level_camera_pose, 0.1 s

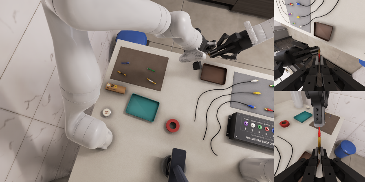R 345 766 422, -78 60 -16, -24 -6 97, 6. L 275 708 401, 58 79 19, -82 57 11, 4. Camera 903, 0 95 30, 100 0 0
R586691355422560484476494597006 L569677350558579519418557511004

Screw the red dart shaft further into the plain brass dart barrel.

R586691355422560485476494597000 L569677350558579519423546545000
